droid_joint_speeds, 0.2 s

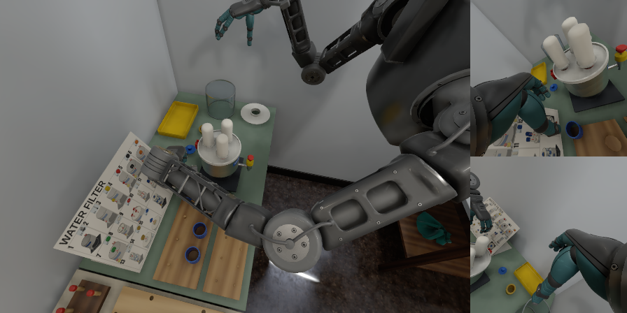R joints 20 17 5 131 33 -99 -3, 509 -244 1254, 24 9 -97, 91 33 25, 96, tips 15 -12 123, 21 106 124, 4 106 125, -13 107 122. L joints 50 32 -56 66 87 -63 -60, 609 166 990, 0 0 -100, -24 97 0, 64, tips 15 -7 125, 21 -86 125, 4 -86 125, -12 -87 121. Torso joints 531. Base. Camera 374 519 1638, 8 -56 -82, -98 -19 3

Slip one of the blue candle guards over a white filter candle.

[0.00, 0.00, 0.00, 0.00, 0.00, 0.00, 0.00, 0.00, 0.000, 0.000, 0.000, 0.000, 0.000, 0.000, 0.000, 0.000, 0.000, 0.000, 0.000, 0.000, -0.23, 0.04, -0.01, 0.05, -0.33, 0.55, 0.65, 0.33, 0.000, 0.000, 0.000, 0.000, 0.000, 0.000, 0.000, 0.000, 0.000, 0.000, 0.000, 0.000, 0.000, 0.000, 0.000, 0.00]
